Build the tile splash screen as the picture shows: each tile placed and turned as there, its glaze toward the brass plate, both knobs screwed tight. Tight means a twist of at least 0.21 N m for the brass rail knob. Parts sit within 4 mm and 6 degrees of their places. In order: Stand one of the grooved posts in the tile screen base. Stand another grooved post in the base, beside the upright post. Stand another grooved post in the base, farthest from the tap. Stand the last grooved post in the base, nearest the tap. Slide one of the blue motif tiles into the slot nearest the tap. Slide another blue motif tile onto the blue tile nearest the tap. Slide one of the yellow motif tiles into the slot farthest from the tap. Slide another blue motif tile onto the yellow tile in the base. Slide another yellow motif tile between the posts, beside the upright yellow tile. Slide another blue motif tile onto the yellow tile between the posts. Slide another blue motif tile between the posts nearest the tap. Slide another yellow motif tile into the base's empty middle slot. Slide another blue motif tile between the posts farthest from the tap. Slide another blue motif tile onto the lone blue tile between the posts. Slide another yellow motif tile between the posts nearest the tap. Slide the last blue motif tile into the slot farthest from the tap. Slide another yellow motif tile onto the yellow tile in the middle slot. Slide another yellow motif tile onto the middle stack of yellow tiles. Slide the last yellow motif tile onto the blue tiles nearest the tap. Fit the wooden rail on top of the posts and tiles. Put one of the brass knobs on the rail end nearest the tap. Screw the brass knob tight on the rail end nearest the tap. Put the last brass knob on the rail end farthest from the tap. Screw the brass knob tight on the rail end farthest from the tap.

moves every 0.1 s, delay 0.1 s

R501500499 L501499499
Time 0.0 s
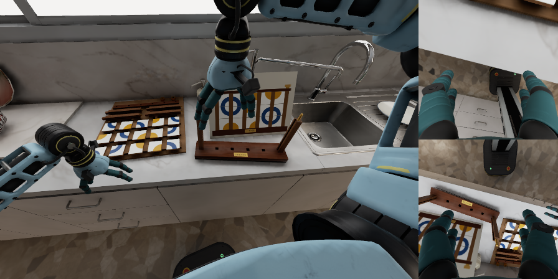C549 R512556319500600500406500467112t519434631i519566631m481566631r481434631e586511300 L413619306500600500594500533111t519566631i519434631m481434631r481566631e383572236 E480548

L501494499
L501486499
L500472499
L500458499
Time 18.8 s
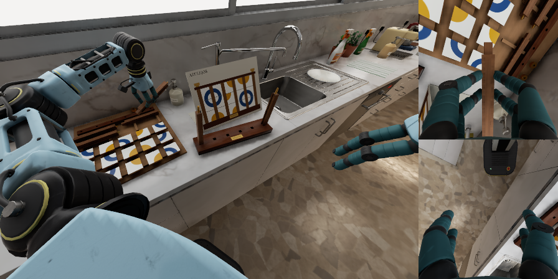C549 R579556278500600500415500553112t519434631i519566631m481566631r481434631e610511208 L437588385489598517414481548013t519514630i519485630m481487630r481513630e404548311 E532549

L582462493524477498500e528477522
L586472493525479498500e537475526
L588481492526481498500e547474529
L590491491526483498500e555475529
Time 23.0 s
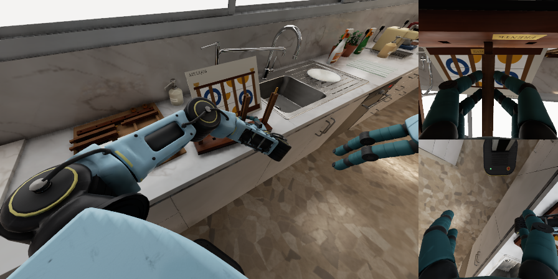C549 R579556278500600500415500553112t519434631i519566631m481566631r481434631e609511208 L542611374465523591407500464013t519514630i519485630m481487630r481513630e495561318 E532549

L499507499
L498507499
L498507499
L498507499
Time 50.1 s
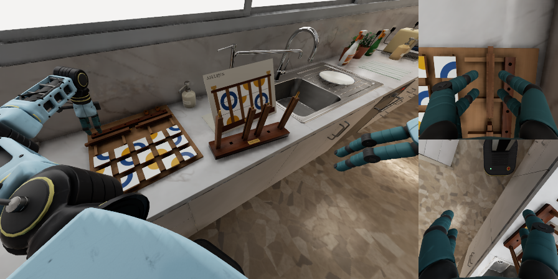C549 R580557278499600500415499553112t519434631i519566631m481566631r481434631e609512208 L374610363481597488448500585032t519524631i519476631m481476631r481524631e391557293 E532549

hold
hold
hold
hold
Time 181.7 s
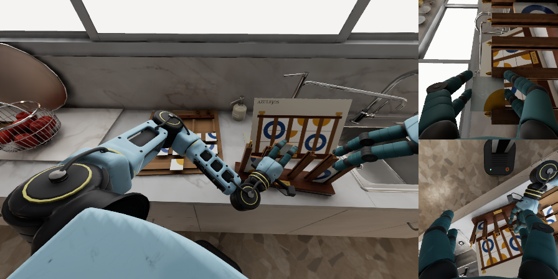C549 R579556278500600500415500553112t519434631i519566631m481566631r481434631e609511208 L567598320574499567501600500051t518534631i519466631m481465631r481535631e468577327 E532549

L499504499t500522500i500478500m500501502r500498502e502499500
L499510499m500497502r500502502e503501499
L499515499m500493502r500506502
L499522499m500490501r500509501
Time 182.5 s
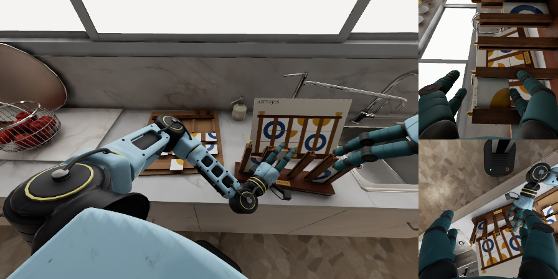C549 R579556278500600500415500553112t519434631i519566631m481566631r481434631e609511208 L567607320574499568501600500096t518556631i519444631m481450633r481548633e469580325 E532549

L499534499m500497499r500507498e505513492
L499533499r500504498e504514491
L499531499e504513491
L498529499
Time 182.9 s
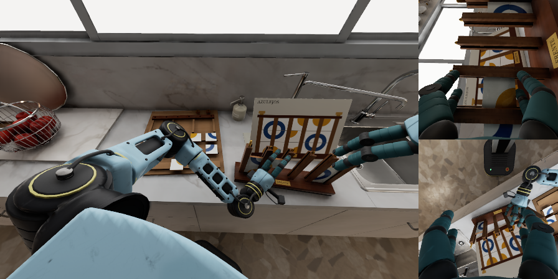C549 R579556278500600500415500553112t519434631i519566631m481566631r481434631e609511208 L567617320574499568501600500096t518556631i519444631m481444631r481558632e471585322 E532549

L498525500r500499500
L499519499r500498500
L499513499
L498508497r500497501
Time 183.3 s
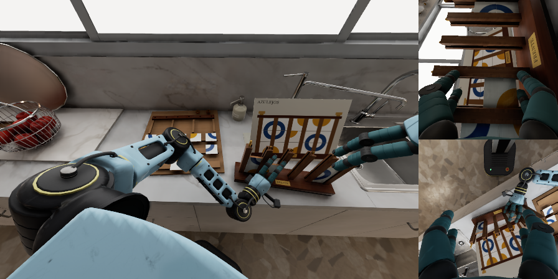C549 R579556278500600500415500553112t519434631i519566631m481566631r481434631e609511208 L567627320574499567501600500096t518556631i519444631m481444631r481559630e472589320 E532549

L498503494
L498501492r500497501
L498499491
L497499490
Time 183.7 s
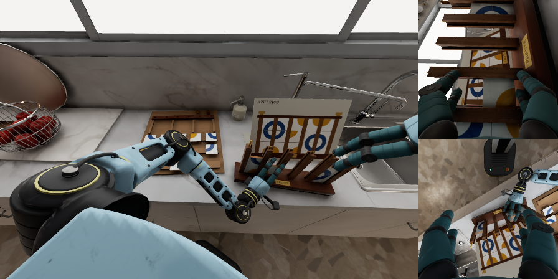C549 R579556278500600500415500553112t519434631i519566631m481566631r481434631e609511208 L567629319574499567501600500096t518556631i519444631m481444631r481558631e472590318 E532549

L497499488r500498500
L496498484e504502497
L496497480r500499500e505503496
L496497483r500501500e505502497
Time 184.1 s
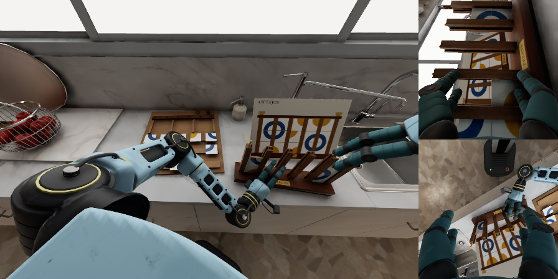C549 R579556278500600500415500553112t519434631i519566631m481566631r481434631e609511208 L566629315574499567501600500096t518556631i519444631m481444631r481556631e472591318 E532549

L497498489
hold
L499499498
hold
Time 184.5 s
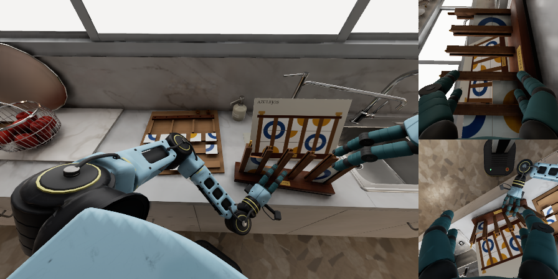C549 R579556278500600500415500553112t519434631i519566631m481566631r481434631e609511209 L565628311574499567501600500096t518556631i519444631m481444631r481557631e473592317 E532549

hold
L490498498496499503500t500490500i500510500m500510500r500489500
L480497495491496505500t500489500i500511500m500512500r500488500
L470495488484493509500t500489500i500511500m500511500r500488500
L464494481480490511500t500498500i500504500m500504500r500496500
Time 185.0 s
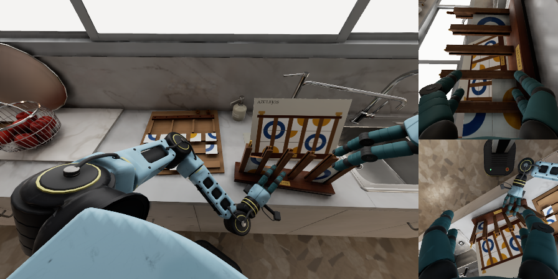C549 R579556278500600500415500553112t519434631i519566631m481566631r481434631e609511208 L564628311574502568499600498087t518551632i519448631m481448631r481552631e472591318 E532549

L459494476474486514500t500487499i500520499m500520499r500480499e485505500
L456495474470483515500t500497500i500505500m500505500r500495500e487509497
L453497477467481515500t500484498i500523497m500523497r500477497e485511495
L452499483465480514500t500503500i500494500m500494500r500506500e480512494
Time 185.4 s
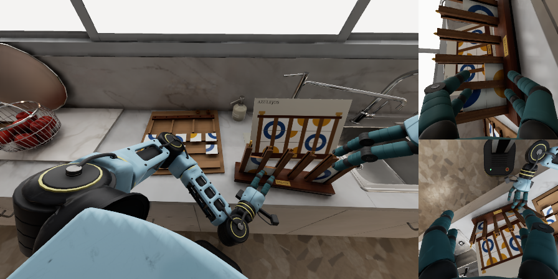C549 R579556278500600500415500553112t519434631i519566631m481566631r481434631e609511208 L551627304562531572487595471058t518538631i519464631m481464631r481536631e466593318 E532549

L450501494463479511500i500493500m500493500e469510496
L448503506462478508500e456504499
L446506524460477504500e436493504
L446507540459478500500e418478506
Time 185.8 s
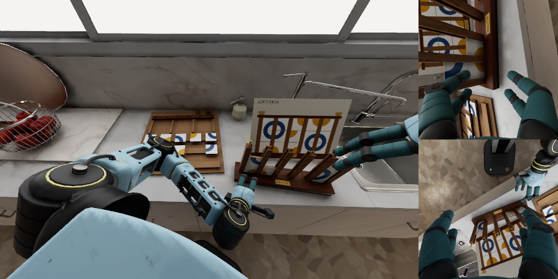C549 R579556278500600500415500553112t519434631i519566631m481566631r481434631e609511209 L536628301540566564486573434063t518540631i519461631m481461631r481539631e457596317 E532549

L448506557461482495500e405460504
L452503569464486490500e403446498
L459500578469492486500e414439491
L466496583474497483500
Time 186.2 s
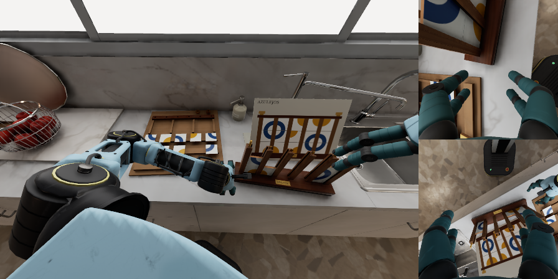C549 R579556278500600500415500553112t519434631i519566631m481566631r481434631e609511208 L520631316531588537503538408066t518541631i519459631m481459631r481542631e430586319 E532549

L473493584480501481500
L479491583485503481500
L484492575489505481500
L489495565492505483500
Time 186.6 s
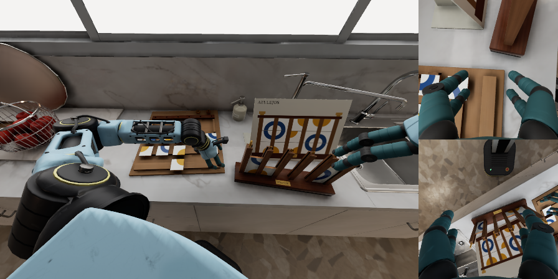C549 R579556278500600500415500553112t519434631i519566631m481566631r481434631e610511208 L511631340545588513508511401066t518541631i519459631m481459631r481542631e413571315 E532549

L493501549494504486500
L496506533496503490500
L498506517
L499504507
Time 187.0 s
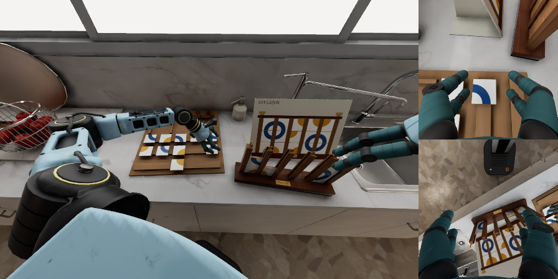C549 R579556278500600500415500553112t519434631i519566631m481566631r481434631e610511208 L509630358559580503504501400066t518541631i519459631m481459631r481542631e413571315 E532549

hold
L500500499500500500500
hold
hold
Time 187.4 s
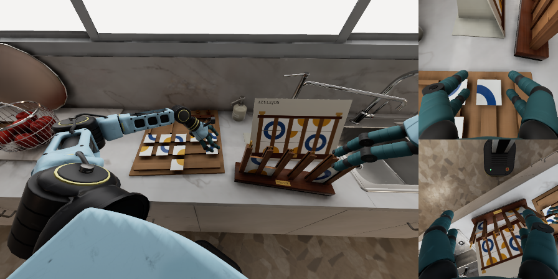C549 R579556278500600500415500553112t519434631i519566631m481566631r481434631e610511208 L508631360561579502503500400066t518541631i519459631m481459631r481542631e413572316 E532549

hold
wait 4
L501507498
L502516498
L502523498
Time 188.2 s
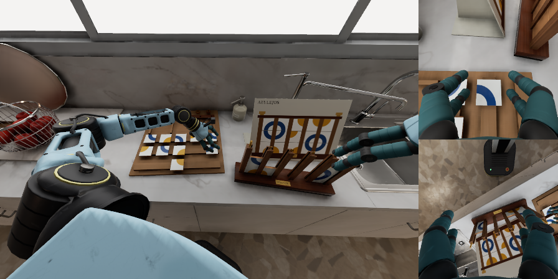C549 R579556278500600500415500553112t519434631i519566631m481566631r481434631e610511208 L509632360561579502503500400066t518541631i519459631m481459631r481542631e414572316 E532549

L501526498
L500523498
L500519498500500500500
L500512498
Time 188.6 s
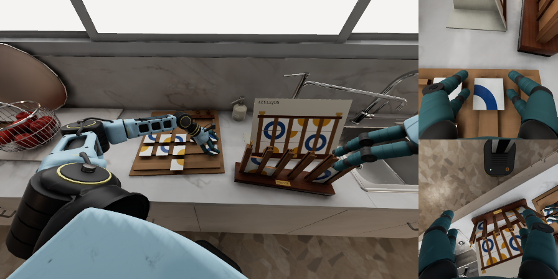C549 R579556278500600500415500553112t519434631i519566631m481566631r481434631e610511208 L509640360561579502503500400066t518541631i519459631m481459631r481542631e415575315 E532549

hold
hold
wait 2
Lt500495500i500505500m500505500r500495500
hold
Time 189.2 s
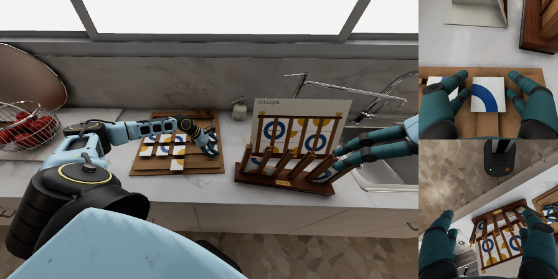C549 R579556278500600500415500553112t519434631i519566631m481566631r481434631e610511208 L509643360561579502503500400066t518541631i519459631m481459631r481542631e416577315 E532549

Lt500495500i500505500m500505500r500495500
Lt500496500i500505500m500505500r500495500
Lt500496500i500506500m500506500r500494500
Lt500488498i500519497m500520497r500480497
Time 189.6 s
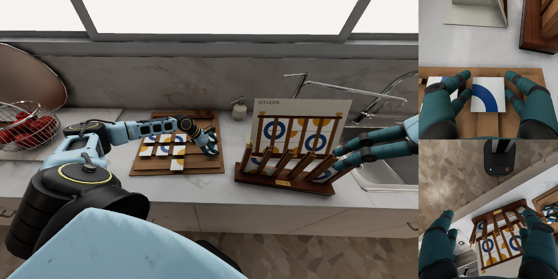C549 R579556278500600500415500553112t519434631i519566631m481566631r481434631e610511208 L509643360561579502503500400056t518536631i519464631m481463631r481537631e416577315 E532549

Lt500480495i500531491m500533491r500467491
Lt500502500i500497500m500502500r500497500
Lm500502500
Lr500497500
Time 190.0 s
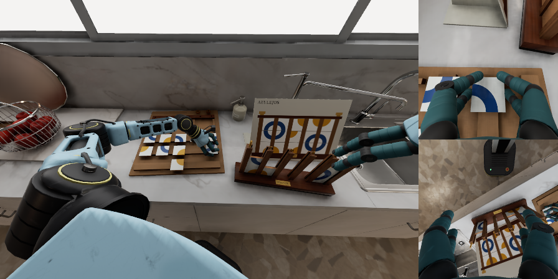C549 R579556278500600500415500553112t519434631i519566631m481566631r481434631e610511208 L509643360561579502503500400020t518521628i519484627m481465631r481535631e416577315 E532549

hold
Lm500505499r500495499
Lr500494499
Lm500506499
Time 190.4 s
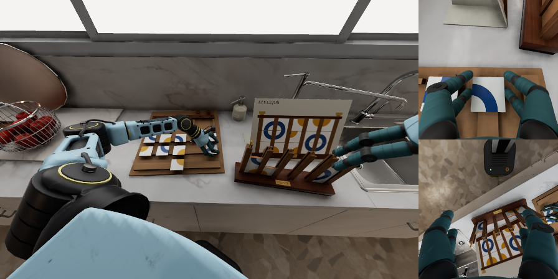C549 R579556278500600500415500553112t519434631i519566631m481566631r481434631e610511208 L509643360561579502503500400050t518533631i519467631m481464631r481536631e416577315 E532549

Lr500493499
Lm500507499
L500498499r500493499
L500493499m500508499r500492499
L500487499
L500480499m500509499r500491499
L500477499
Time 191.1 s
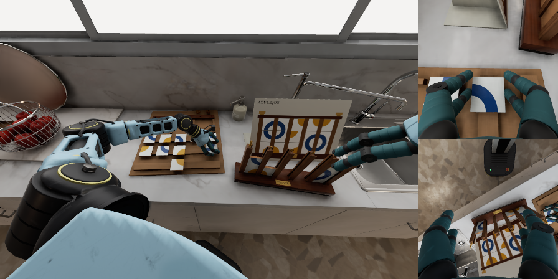C549 R579556278500600500415500553112t519434631i519566631m481566631r481434631e610511208 L509641360561579502503500400050t518533631i519467631m481464631r481536631e416576315 E532549

L500481498m500510499r500490499
hold
hold
Lm500511499r500489499
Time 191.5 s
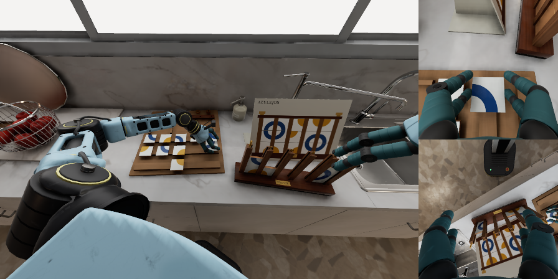C549 R579556278500600500415500553112t519434631i519566631m481566631r481434631e610511208 L509635360561579502503500400050t518533631i519467631m481464631r481536631e414574315 E532549

hold
Lm500512499r500488499
L504494497502500500500
L511485493505500500500m500513499
L520472489510501500500r500487498
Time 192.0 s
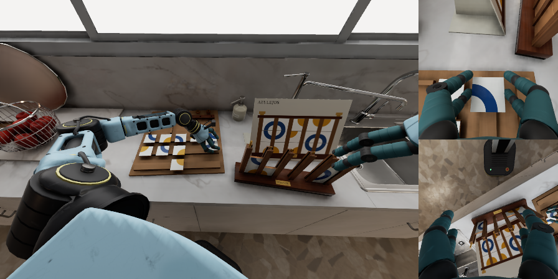C549 R579556278500600500415500553112t519434631i519566631m481566631r481434631e610511208 L509635360561579502503500400050t518533631i519467631m481464631r481536631e414574315 E532549

L527459487514501500500
L533446486519501500500m500514498r500486498
L536434487523501500500
L538425487527501499500e512492512
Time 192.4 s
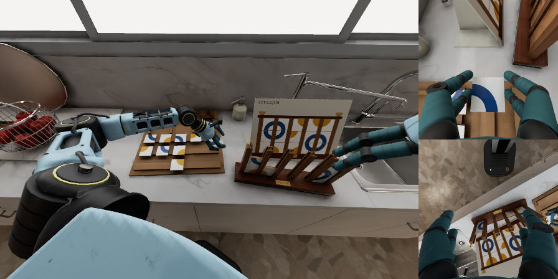C549 R579556278500600500415500553112t519434631i519566631m481566631r481434631e610511208 L515627357561579510502510401050t518533631i519467631m481464631r481536631e415572316 E532549

L538421486531501499500m500515498r500485498
L538419484534502498500
L539420481537502498500m500516497
L540425475540503497500r500484497
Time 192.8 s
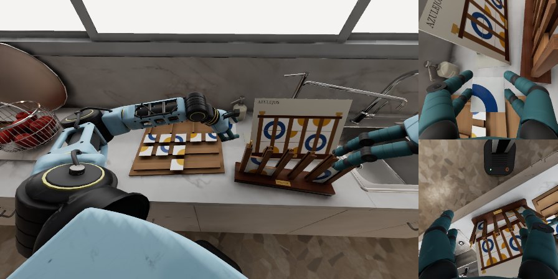C549 R579556278500600500415500553112t519434631i519566631m481566631r481434631e610511208 L528601353562571534500543410050t518533631i519467631m481464631r481536631e419570321 E532549

L542433466544504496500
L545448455545505494500m500516497r500483497e553514515
L548466444546505493500e560523510
L549488436543505492500m500517497r500482497e565531502
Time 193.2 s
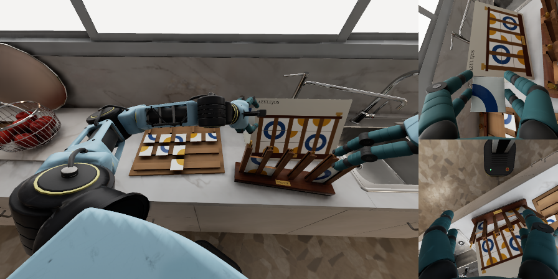C549 R579556278500600500415500553112t519434631i519566631m481566631r481434631e609511208 L541578345566547559499578438050t518534631i519467631m481465631r481536631e433572326 E532549

L549508431538504492500e567537494
L545523434532504492500e561538487
L540532441526503493500m500518497r500481497e553535482
L532534457521503495500e538527483
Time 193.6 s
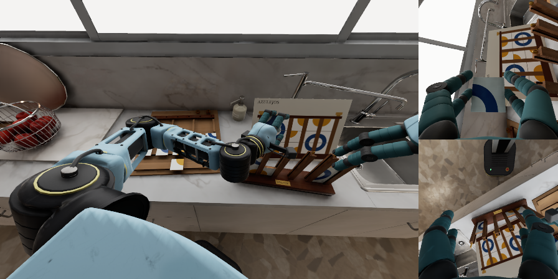C549 R579556278500600500415500553112t519434631i519566631m481566631r481434631e609511208 L557577326571513569505597476050t518534631i519467631m481465631r481536631e453582326 E532549

L523532476516503496500r500480496e523518487
L515527495511502498500
L508521509m500519496
L504514513r500479496
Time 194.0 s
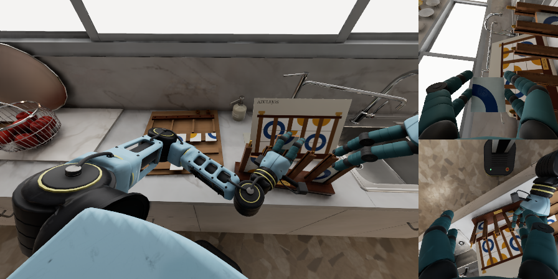C549 R579556278500600500415500553112t519434631i519566631m481566631r481434631e609511209 L566586316573496569510599496050t518534631i519467631m481465631r481536631e463589322 E532549

L501508511
L500503505
Lm500520496r500478496
hold
